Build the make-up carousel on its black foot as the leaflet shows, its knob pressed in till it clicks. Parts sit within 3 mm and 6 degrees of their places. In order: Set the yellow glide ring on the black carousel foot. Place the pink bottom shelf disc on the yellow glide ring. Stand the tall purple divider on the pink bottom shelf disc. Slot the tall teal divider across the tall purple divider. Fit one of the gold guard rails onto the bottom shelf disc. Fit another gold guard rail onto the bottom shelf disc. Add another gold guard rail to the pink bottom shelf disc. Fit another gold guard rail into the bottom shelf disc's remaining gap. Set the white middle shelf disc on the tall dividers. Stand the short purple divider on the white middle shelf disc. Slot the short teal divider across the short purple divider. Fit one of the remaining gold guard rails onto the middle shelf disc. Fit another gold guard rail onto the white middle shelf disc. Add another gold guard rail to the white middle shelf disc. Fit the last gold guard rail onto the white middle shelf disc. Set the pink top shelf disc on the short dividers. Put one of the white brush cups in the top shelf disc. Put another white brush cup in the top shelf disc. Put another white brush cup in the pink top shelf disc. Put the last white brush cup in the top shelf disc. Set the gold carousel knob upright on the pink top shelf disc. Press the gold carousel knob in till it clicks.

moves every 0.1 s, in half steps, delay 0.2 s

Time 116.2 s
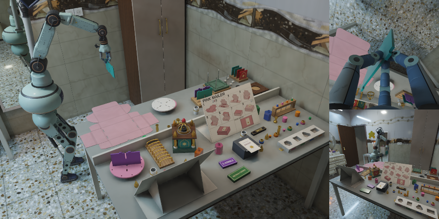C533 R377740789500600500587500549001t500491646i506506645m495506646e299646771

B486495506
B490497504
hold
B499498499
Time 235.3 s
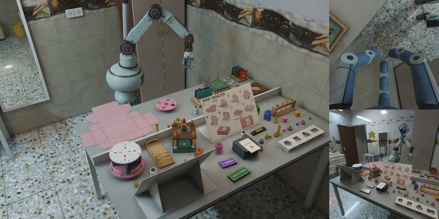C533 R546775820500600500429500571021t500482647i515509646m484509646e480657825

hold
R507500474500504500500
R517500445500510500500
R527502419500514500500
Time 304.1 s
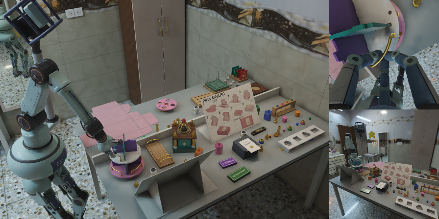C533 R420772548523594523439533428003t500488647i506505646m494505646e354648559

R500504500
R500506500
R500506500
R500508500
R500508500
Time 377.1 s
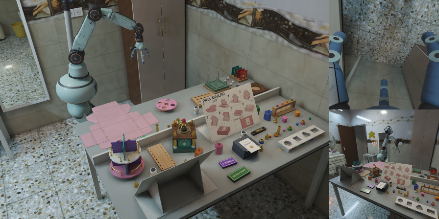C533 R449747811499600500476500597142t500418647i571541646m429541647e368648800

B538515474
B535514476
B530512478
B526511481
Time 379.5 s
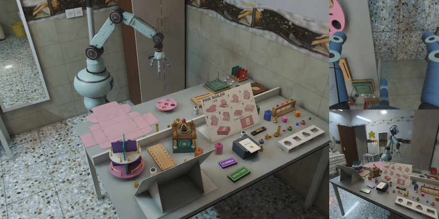C533 R485759781499600500508500600142t500418647i571541646m429541647e410655801

R521556381498522499500
R521556381498522499500
R519550392498518499500
R518546402498518499500
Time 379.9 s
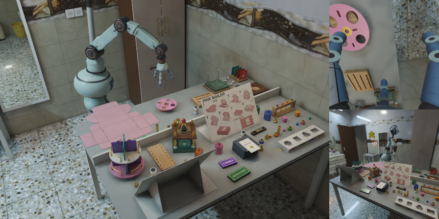C533 R490771754499600501524500597142t500418647i571541646m429541647e419667787

R516540417498516499500
R513532432498512499500
R510526446499510497500
R508518461499508497500
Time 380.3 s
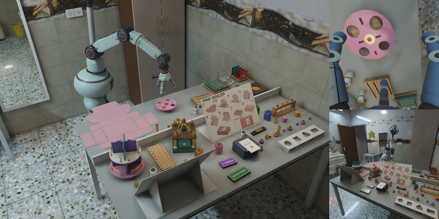C533 R494781733499600501536500593142t500418647i571541646m429541647e425682775

R504510477498504499500
hold
hold
hold
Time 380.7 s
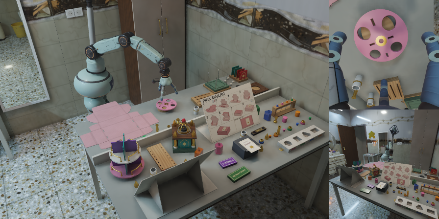C533 R495784726500600500541500591142t500418647i571541646m429541647e426690769

hold
Ri501500500
Rt500495498i505503498m496502498
Rt500486492i512507493m488507493
Rt500478485i519511486m481512486
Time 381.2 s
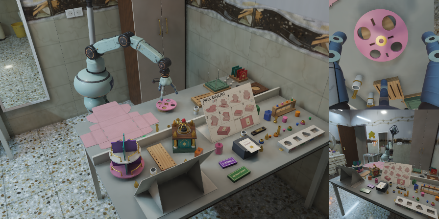C533 R495784726500600500540500591142t500418647i571541646m429541647e426690769

Rt500479483i520511484m480512484
Rt500486488i514508488
hold
hold
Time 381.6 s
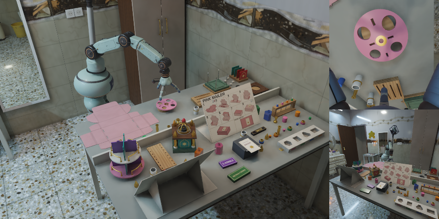C533 R495784726500600500540500591142t500395630i591552633m409553633e426690769

hold
R500524496t500506505i494497504m506497504
R500550491t500512510i488494508m511493508
R501564489t500512509i489494508m511493508
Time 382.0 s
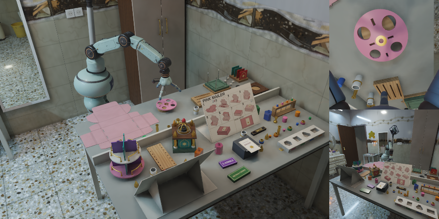C533 R495785726500600500540500591142t500391627i595554629m405555629e426690769

R500566488t500505504i497498502m503498502
R498564492t500504503i495497503m505497503
R499554497i496498503m504498503
R500542500t500504503
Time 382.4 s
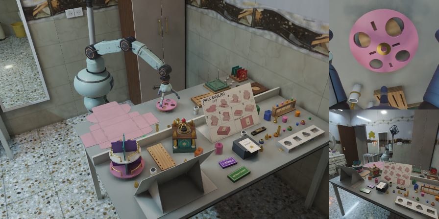C533 R495799724500600500540500592142t500402636i585549636m415549636e429698767

R500528500t500501500i500500501m501500500
R500514500t500504502i495497503m505497503
Rt500501501i499499501m501500501
Rt500503502i495497503m504497503
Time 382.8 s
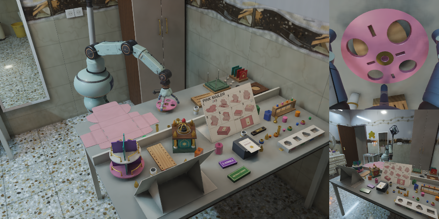C533 R495807724500600500540500591142t500406639i581547639m419547639e430704766

Rt500506503i492495504m508495504
Rt500501501i499499501m500500501
Rt500502502i504502499m499500501
Rt500502502i504503498m495503497
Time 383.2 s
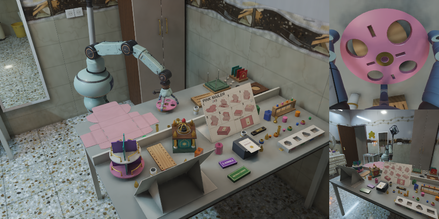C533 R495807724500600500540500591142t500411642i575543643m425543642e430704766

Rt500504503m497502498
Rt500505503
Rt500504502
Rt500502501i495497503m505497503
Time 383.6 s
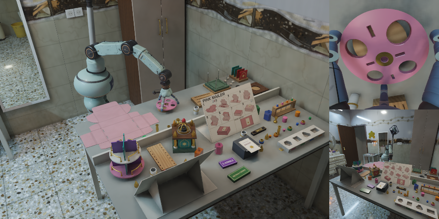C533 R495807724500600500540500591142t500413644i579546641m420546640e430704766

Rt500508502i486492506m514492506
Rt500515504i478487509m522488509
Rt500516504i479487507m520488507
hold
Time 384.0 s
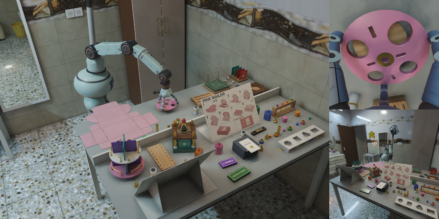C533 R495807724500600500540500591142t500418646i575543643m425543643e430704766

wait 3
R500478500
R500450500
R500424500500496500500
R498410503500492500500
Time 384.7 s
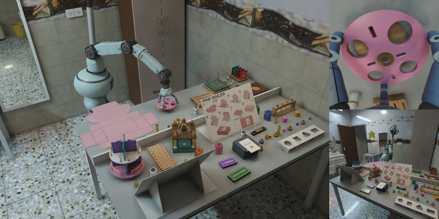C533 R495804724500600500540500591142t500418645i575543643m425543643e430703766

R495410520500484500500
R489414540500474500500
R484428562500466500500
R479442578500462500500
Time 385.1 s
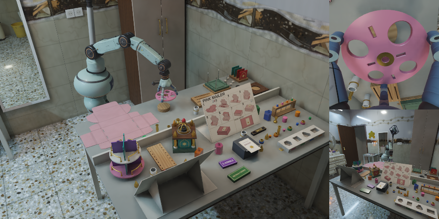C533 R494785727500600500532500595142t500418645i574543643m425543643e427691769

R477452583501460503500
R477454583501460503500
R477454583502460501500
R476452585502460501500m519490506
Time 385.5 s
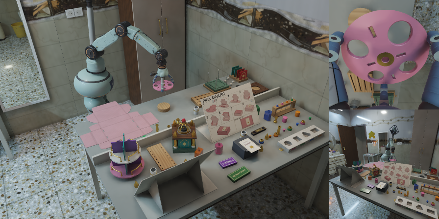C533 R489773743500600499503501600142t500418645i574543643m425543643e421673779

R478454584500460500500
R478454584502458501500
R478454581502460501500
R478454581502462501500
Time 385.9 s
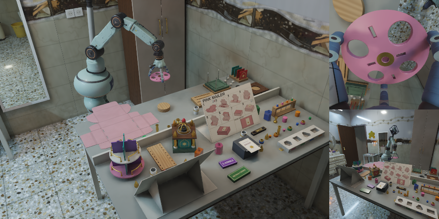C533 R484763762501600499472501596142t500418645i575543643m426543643e414660790

R479458575501464503500
R482462570501466503500
R484466562502470501500
R485472551502476501500
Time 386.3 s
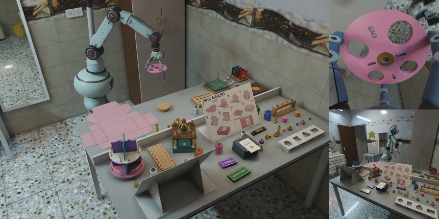C533 R479753779500600499446500584142t500418645i575543643m426543643e405652799

R488476542502480501500
R491480532500484500500
R495490518
R499496506
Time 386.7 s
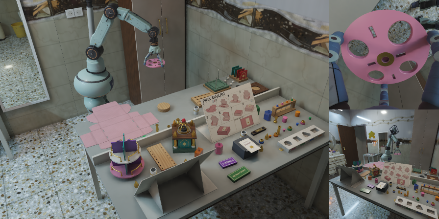C533 R476747790500600500431500573142t500418645i575543643m426543643e400647805

R500500500502500501500
Rt500516504i481487507m517490506
hold
hold
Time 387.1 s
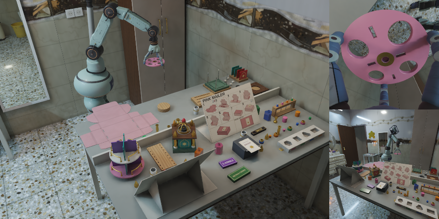C533 R475747792499600500430500571142t500418645i575543643m426543643e398646806

B497498501
B491495502
B484491503
B477487504
R497496498 B471483506
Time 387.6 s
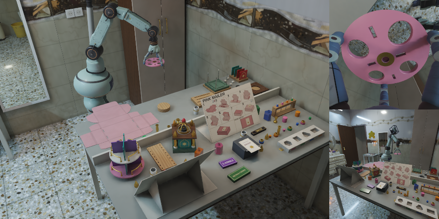C533 R474747791499600500430500571142t500418645i575543643m426543643e397646805

B466480507
B462477507
B456474508
B452472510
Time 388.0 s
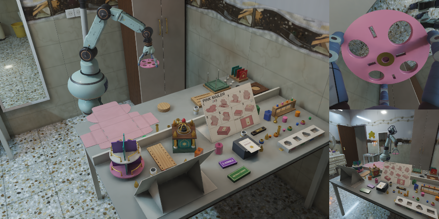C533 R462747786499600500428500570142t500418645i575543643m426543643e385646798

B448470511
B445468511
B443466511
B441465512
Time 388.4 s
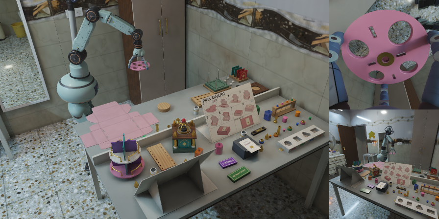C533 R442747776499600500426500568142t500418645i575543643m426543643e365646786

B439464512
B439464512
B439464512
B441465512
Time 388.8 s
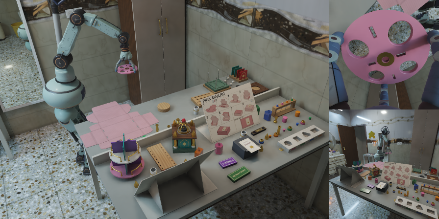C533 R418747762499600500424500565142t500418645i575543643m426543643e341646770

B442466512
Rt501516505m516490506 B444467512
B446468511
B450471510
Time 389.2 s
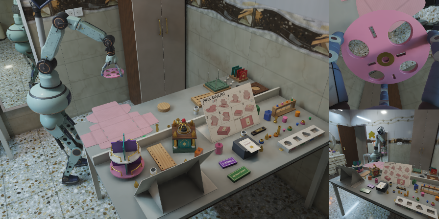C533 R394747748500600500422500562142t500418645i575543643m426543643e317646753

B454473509
B458475508
B464479507
Rt501516504 B469482506
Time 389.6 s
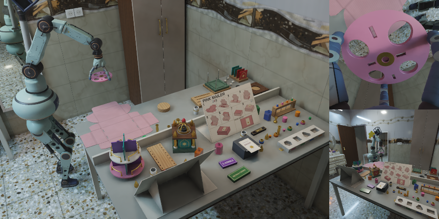C533 R374747735500600500420500560142t500418646i575543643m426543643e296646737

Rt501516504 B476486505
Rt501516504 B481489504
Rt501516504 B487493503
Rt501516504 B494496501
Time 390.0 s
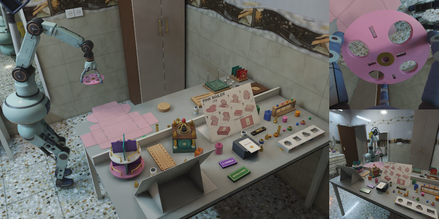C533 R362746727500600500419500558142t500418646i575543643m426543643e284646728

Rt501516505 B499498499
Rt501516505 B500496495
Rt501516504 B500492490
Rt501516504 B500488486
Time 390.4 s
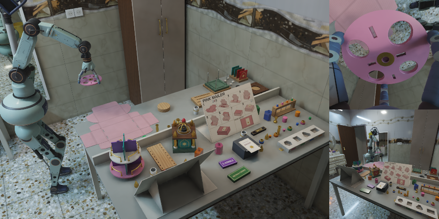C533 R359746724500600500418500558142t500418646i575543643m426543643e281646725

Rt502516504 B499484482
Rt502516504 B499480477
Rt502516504 B499476472
Rt502516504 B499473469
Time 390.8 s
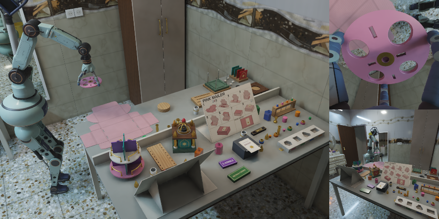C533 R360747715499600500421500561142t500418646i575543643m426543643e282646718

Rt502516504 B499471466
Rt502516505 B499469463
Rt502516505i480488507 B499466460
Rt502516505 B499464458
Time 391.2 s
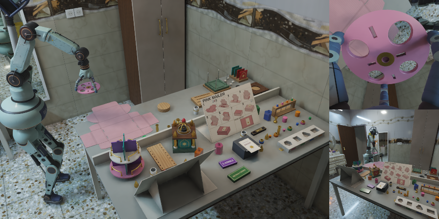C533 R360747692499600500427500568142t500418646i575543643m426543643e283646703

Rt502517504 B499463457
Rt502516504i481487507m516490506 B499463456
Rt502516504 B498463456
Rt502516504 B498463456
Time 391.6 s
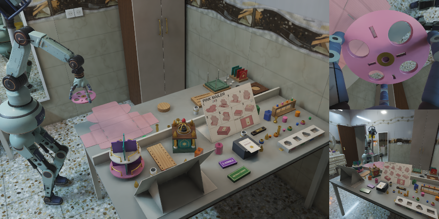C533 R358747661499600500436500577142t500418646i575544643m425543643e282646682

Rt502516504 B498463456
Rt502516504 B499464458
Rt502516504 B499465459
Rt502516504 B499468462
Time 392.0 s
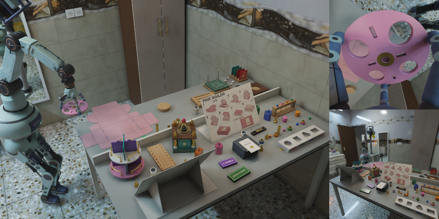C533 R350747629499600500447499585142t500418646i575544643m425543643e279646660

Rt502516504 B499469464
Rt502516504 B499472468
Rt502516504 B499475471
Rt502516504 B500479474
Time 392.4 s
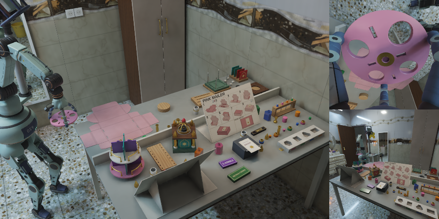C533 R340747602500600500458499591142t500418646i575544643m425543643e273646641

Rt502516504 B500482478
Rt502516504 B500486483
Rt502516504 B500489488
Rt502516504i481486507 B500494493
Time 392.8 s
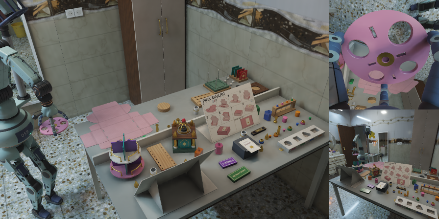C533 R332747584500600500465499594142t500418646i575544643m425543643e268646628

Rt502516504 B500498497
Rt502516504 B505499500
Rt502516504 B513497501
Rt502516504m516491506 B523494501
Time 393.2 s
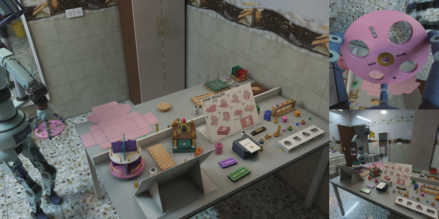C533 R328747578500600500468499595142t500418646i575543643m425543643e266646624

Rt502516504 B532491502
Rt502516504 B540489503
Rt502516504m516490506 B547488503
Rt502516504 B554486503
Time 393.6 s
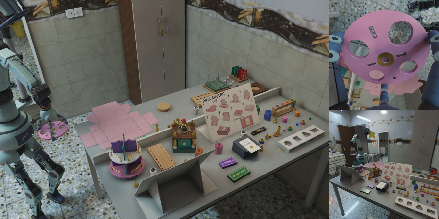C533 R336746573500600500467500595142t500418646i575543643m426543643e273646619

Rt502516504 B558485503
Rt502516504 B561484503
Rt502516504 B565484504
Rt502516504 B565484504
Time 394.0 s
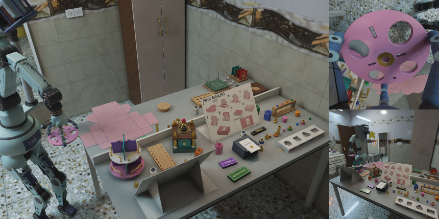C533 R355747560500600500466500594142t500418646i575543643m426543643e292646605

Rt502516504 B565484504
Rt502516504i480487507 B562484504
Rt502516505 B560484504
Rt502516505 B557485503
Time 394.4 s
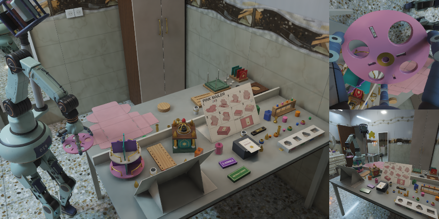C533 R380747543499600500465500594142t500418646i575543643m425543643e316646587

Rt502516504 B550487503
Rt502517504 B545489503
Rt502517504 B537491502
Rt502516504 B529493501
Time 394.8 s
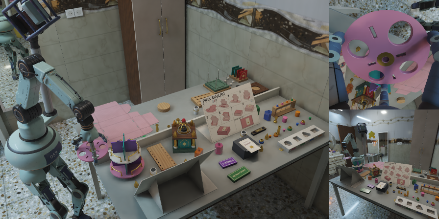C533 R402747528499600500464499593142t500418646i575544643m425543643e337646572

Rt502516504 B519495501
Rt502516504 B510497501
Rt502516504
Rt502516504
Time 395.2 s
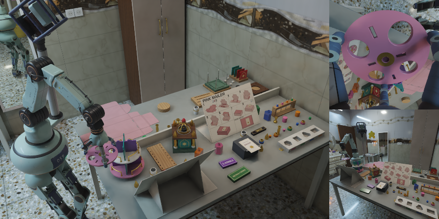C533 R413747521499600500464499593142t500418646i575544643m425543643e348646564

Rt502516504
Rt502516504
Rt502516504
Rt502516504m515491506
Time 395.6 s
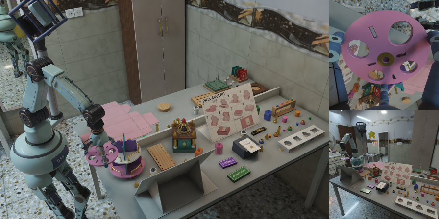C533 R413747521500600500464500593142t500418646i575544643m425543643e349646564

Rt502516504
Rt502516504
Rt502516504
Rt502516504
R508498511500498500500t502516504
R520496530500492500500t502516504
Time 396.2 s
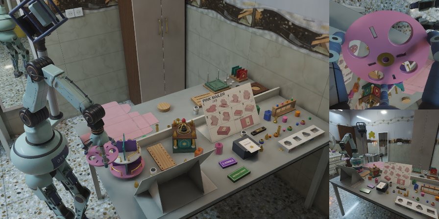C533 R413747521499600500464500593142t500419646i574544643m425543643e349646564

R534496549500488500500t502516504i481486507
R545494564500484500500t502516504
R552494575500482500500t502516504
R554494576500482500500t502516504
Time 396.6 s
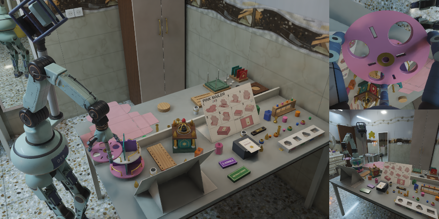C533 R419746529499600500458500591142t500419646i574544643m425544643e350646566

R554494576502482501500t502516504m516491506
R555494579502482501500t502516504
R552494575500482500500t502516504
R549494568501482498500t502516504
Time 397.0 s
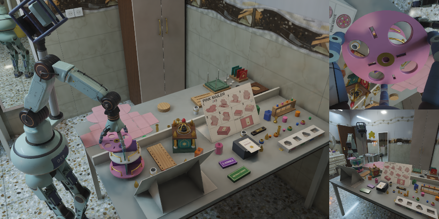C533 R431745546498600500445499584142t500419646i575544643m425544643e355648571

R544494561503484499500t502516504
R537494553503488499500t502516504
R531496543500490500500t502516504
R525498537500492500500t502516504
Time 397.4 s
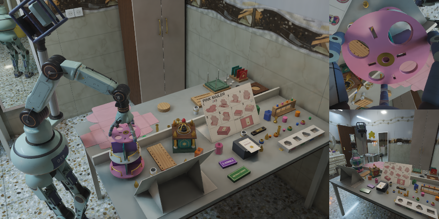C533 R441744561499600500435499576142t500419646i575544643m425544643e361651576

R517498523501494498500t502516504i480486507
R506498510t502516504
Rt502516504
Rt502516504
